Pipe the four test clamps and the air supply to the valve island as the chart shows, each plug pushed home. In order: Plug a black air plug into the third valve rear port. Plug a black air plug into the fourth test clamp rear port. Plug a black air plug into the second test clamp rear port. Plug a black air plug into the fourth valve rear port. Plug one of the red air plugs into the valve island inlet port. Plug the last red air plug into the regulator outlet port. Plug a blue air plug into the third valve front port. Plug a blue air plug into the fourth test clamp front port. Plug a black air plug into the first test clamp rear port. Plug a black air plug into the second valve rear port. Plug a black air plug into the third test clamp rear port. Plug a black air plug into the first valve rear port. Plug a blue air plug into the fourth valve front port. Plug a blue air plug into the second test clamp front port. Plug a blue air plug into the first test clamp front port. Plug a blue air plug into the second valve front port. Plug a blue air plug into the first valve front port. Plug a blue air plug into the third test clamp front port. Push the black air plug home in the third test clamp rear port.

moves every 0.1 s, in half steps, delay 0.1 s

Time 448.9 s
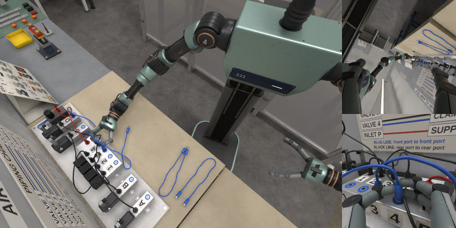C559 R413718332461509408408495538007t500486628i512508630m488512632e490665420 L615679306425535557455536418126t500575645i512426647m488426647e707657335

R498508500
R498512502i500483490
R501516504502500500500
R501520506t500518489
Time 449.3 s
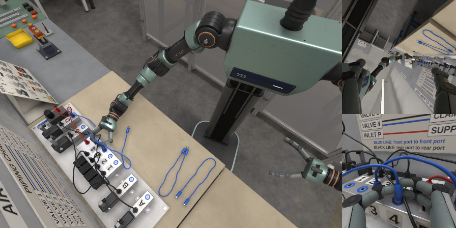C559 R413718332462508408408495538006t500486628i512508631m488511632e489666418 L615679306425534556455536418126t500575645i512426647m488426647e707657335

R502522508
R502526508
R502524508
R502526510
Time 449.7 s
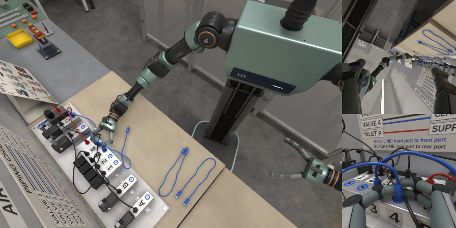C559 R413719332462508408408494538006t500487628i512509631m488511633e490666416 L615679306425534556455536418126t500575645i512426647m488426647e707657335

R502532512
R502536512
R503540514
R503544514
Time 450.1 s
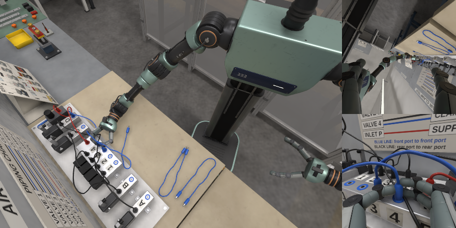C559 R413719332462507408407494537006t500487628i512509631m488511633e489667414 L616679306425534556455536418126t500575645i512426647m488426647e707657335

R503548516
R503552516
R492506500500500498500
hold
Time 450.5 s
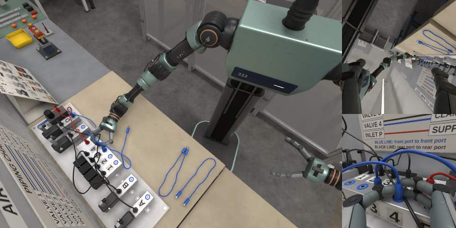C559 R413720332462506408407494537006t500487628i512509631m488511633e489667412 L616679306425534556455536418126t500575645i512426647m488426647e707657336

hold
R496508501
L500500500
hold
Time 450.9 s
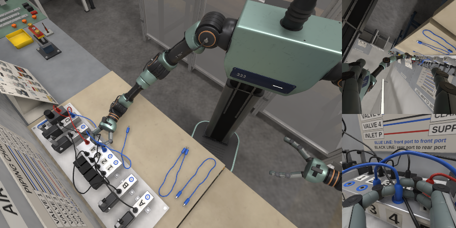C559 R412719332463506407407495537006t500487627i512509631m488511632e489667414 L615679306425534556455536418126t500575645i512426647m488426647e707657335

R498502500
hold
hold
hold
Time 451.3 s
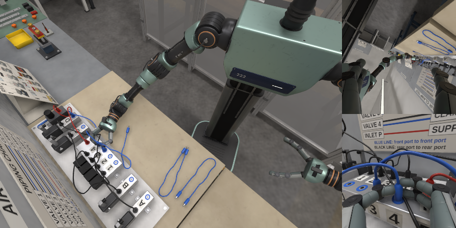C559 R412719332463506407407495537006t500487627i512509631m488511632e489667415 L615679306425535557455536418126t500575645i512426647m488426647e707657335

R500500500
hold
hold
hold
R500498502
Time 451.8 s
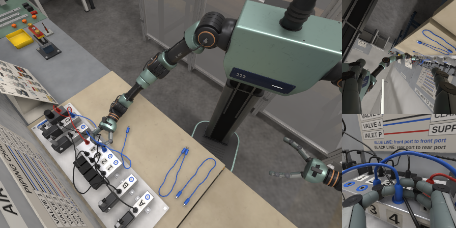C559 R412719332463506408407495537006t500487627i512509631m488511632e490667415 L615679306425535557455536418126t500575645i512426647m488426647e707657335

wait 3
Rm500482488
Rt500515491i500485491m500485489
Rt500506497i500496496m500495494
Rt500495501i500508499m500506497
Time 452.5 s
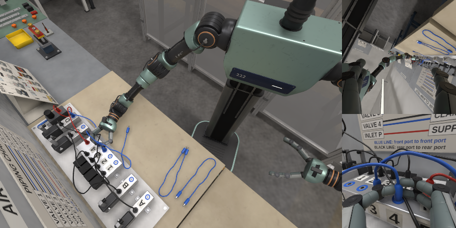C559 R412719332462506408407495537006t500487628i512509631m488511633e490666416 L615679306425535557455536418126t500575645i512426647m488426647e707657335

Rt500492503i500511500m500509498
Rt500492503i500511500m500508498
Rt500494502i500507501m500506499
Rt500498500i500502500m500502500
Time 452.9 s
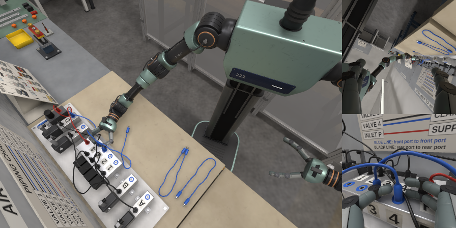C559 R412719332462506408407495537023t500479630i512519630m488520630e490666415 L615679306425535557455536418126t500575645i512426647m488426647e707657335

Rt500500499
R502498500m500499500
Rt500501500
Rm500499500
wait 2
R505500515
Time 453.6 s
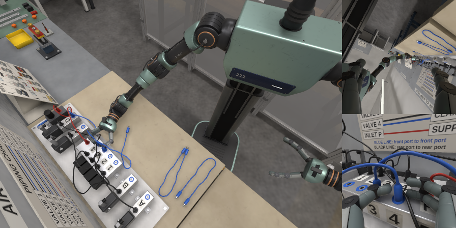C559 R412719331462506408407495537024t500479630i512520630m488520630e490667415 L615679306425535557455536418126t500575645i512426647m488426647e707657335

R511502535
R520494559500500502500
R530478578
R538464588
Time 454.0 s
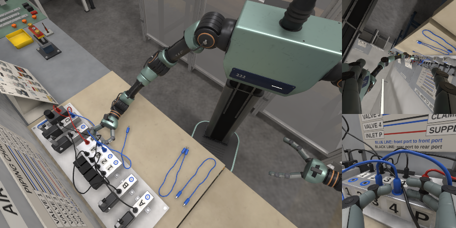C559 R414719338462506408407495537024t500479630i512520630m488520631e490665422 L615679305425534557455536418126t500575645i512426647m488426647e707657335

R540456592
R536460581503496504500
R527472556506492511500
R519482533512488520500
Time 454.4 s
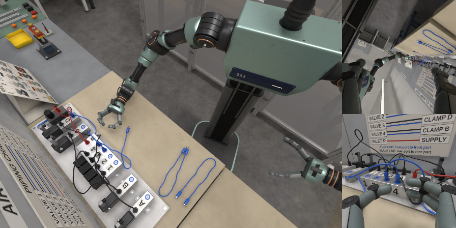C559 R422712356463508407407493537024t500479630i512520630m488520630e489651443 L615679306425535557455536418126t500575645i512426647m488426647e707657335

R514494518518484529500
R512498510522476539500
R512500508525472544500
R512500508526470548500
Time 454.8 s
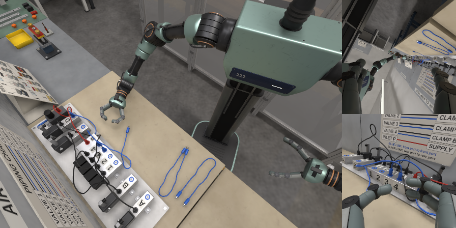C559 R425710361472513405407471523024t500479630i512520630m488520630e485643446 L615679306425535556455536418126t500575645i512426647m488426647e707657335

R512500508526468550500
R511500506524466550500
R511500504521464553500
R511502504519464553500
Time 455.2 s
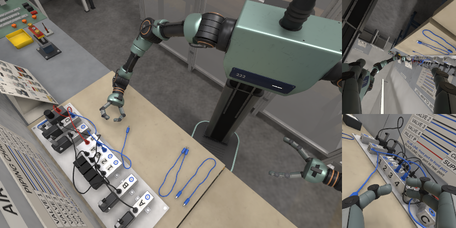C559 R428711362488523403422438495024t500479630i512520630m488520630e481638445 L615679306425535556455536418126t500575645i512426647m488426647e707657335

R511500502516464552500
R511500502514462550500
R509502502512462553500
R509502502510460553500
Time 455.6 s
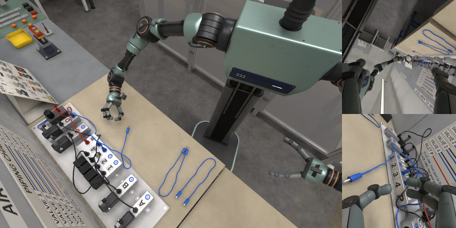C559 R430712363503533406455416469024t500479630i512520630m488520630e478636443 L615679306425535557455536418126t500575645i512426647m488426647e707657335

R509502502508460551500
R508500500506460552500
R510502500504460550500
R510502500504456550500
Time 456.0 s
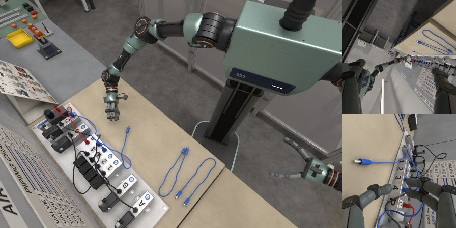C559 R432713363515542410500409458024t500479630i512520630m488520630e476635440 L615679306425535556455536418126t500575645i512426647m488426647e707657335

R509502502503456548500
R508500500502456551500
R508502500499456549500
R508502498497454547500
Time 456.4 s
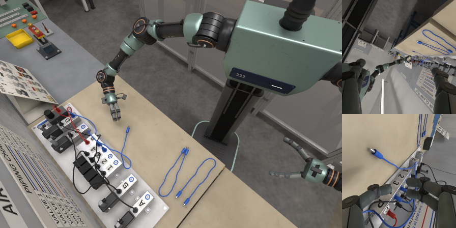C559 R434714363526551418545419464024t500479630i512520630m488520630e475634438 L615679306425535556455536418126t500575645i512426647m488426647e707657335

R508504500497452545500
R508502500497452545500
R508502500496452544500
R508502498494452542500
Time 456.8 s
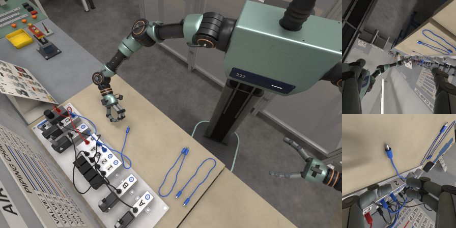C559 R435715363534559427579439487024t500479630i512520630m488520630e473635436 L615679306425535556455536418126t500575645i512426647m488426647e707657335

R510504498494450542500
R508504498494450540500
R508502498494448540500
R508502498493448538500
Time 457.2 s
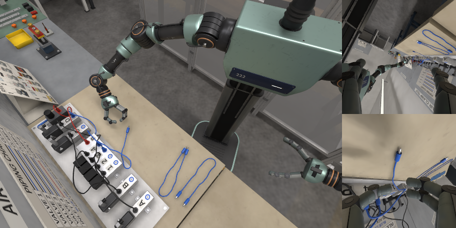C559 R437717363539567437592467522024t500479630i512520630m488520630e473636433 L615679306425535556455536418126t500575645i512426647m488426647e707657335

R508502498493448538500
R508504500493446536500
R508504500493444536500
R508504498494444534500
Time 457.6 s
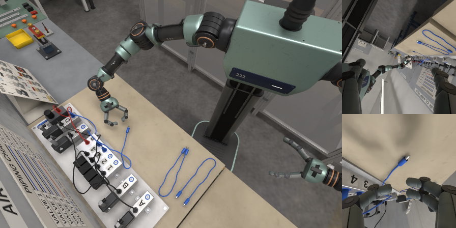C559 R438718363542575449582493557024t500479630i512520630m488520630e472636432 L615679306425535557455536418126t500575645i512426647m488426647e707657335

R508502498494444534500
R508504498494442532500
R508504500494440530500
R508504500493442528500
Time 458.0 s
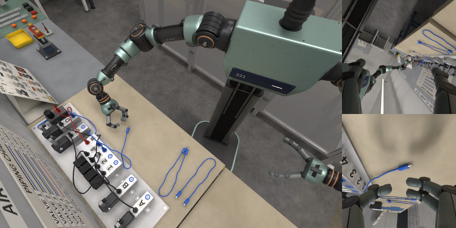C559 R439720362541584463551513585024t500479630i512520630m488520630e472637430 L615679306425535557455536418126t500575645i512426647m488426647e707657335

R508504498493442528500
R510504498495440527500
R510504498497440527500
R508504500497440525500
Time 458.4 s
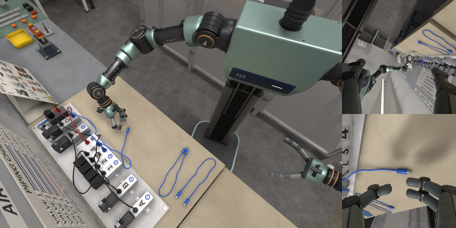C559 R441721362536590476507523597024t500479630i512520630m488520630e472639429 L615679306425535556455536418126t500575645i512426647m488426647e707657335

R508504500497438525500
R508506500498440523500
R508506500498438523500
R508506500500438520500
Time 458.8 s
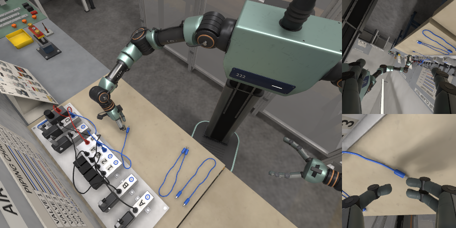C559 R442723362527595488460522589024t500479630i512520630m488520630e473641428 L615679306425535557455536418126t500575645i512426647m488426647e707657335

R510506500502436520500
R510506498502438520500
R508504500502440520500
R509506502503444518500
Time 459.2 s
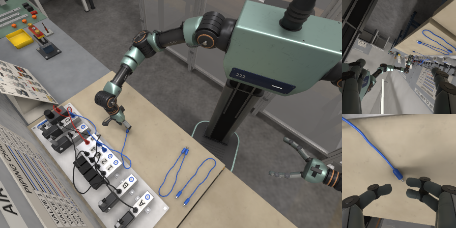C559 R443724362516599499422513561024t500479630i512520630m488520630e474644428 L615679306425535557455536418126t500575645i512426647m488426647e707657335

R509506502505446515500
R508506500505452513500
R506504501504458511500
R506502501504470509500
